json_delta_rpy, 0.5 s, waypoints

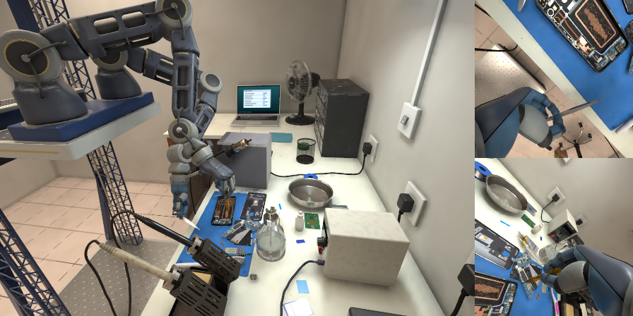R 644 -100 122, 8 -8 -99, 93 -34 11, 0, tips 16 33 103, 21 46 105, 5 45 105, -9 32 50. L 484 -117 24, 15 -94 -32, 10 -30 95, 0, tips 15 -31 90, 17 -43 92, 6 -37 58, -8 -34 51. Camera 813 -630 516, -21 87 -45, 98 20 -6

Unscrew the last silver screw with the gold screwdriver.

{"right": {"position": {"x": 0.4, "y": 0.7, "z": -0.1}, "rotation": {"roll": 0.5, "pitch": 0.7, "yaw": -0.3}, "grip": 0.00, "thumb": {"thumb_x": -0.9, "thumb_y": 12.0, "thumb_z": -5.2}, "index": {"index_x": -2.1, "index_y": -7.2, "index_z": -2.8}, "middle": {"middle_x": -0.2, "middle_y": -6.4, "middle_z": -3.6}, "ring": {"ring_x": 0.0, "ring_y": -0.1, "ring_z": 0.0}}, "left": {"position": {"x": 0.2, "y": -0.2, "z": -0.1}, "thumb": {"thumb_x": 0.3, "thumb_y": -2.0, "thumb_z": -0.9}, "index": {"index_x": -0.4, "index_y": 2.0, "index_z": -1.0}, "middle": {"middle_x": 0.0, "middle_y": 0.1, "middle_z": 0.5}, "ring": {"ring_x": 0.0, "ring_y": 0.0, "ring_z": -0.1}}}
